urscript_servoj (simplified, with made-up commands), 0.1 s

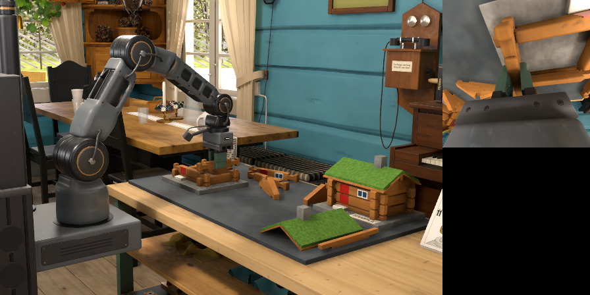R joints -4 25 99 0 56 5, 521 33 92, 0 0 -100, 1 100 0, 17. Torso joints 447. Base. Camera -503 -1430 487, 57 80 -19, 82 -58 0
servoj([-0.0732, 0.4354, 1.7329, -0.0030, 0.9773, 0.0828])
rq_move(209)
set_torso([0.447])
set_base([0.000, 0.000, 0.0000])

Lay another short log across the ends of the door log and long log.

servoj([-0.0733, 0.4484, 1.7425, -0.0030, 0.9549, 0.0820])
rq_move(255)
set_base([0.000, 0.000, 0.0002])
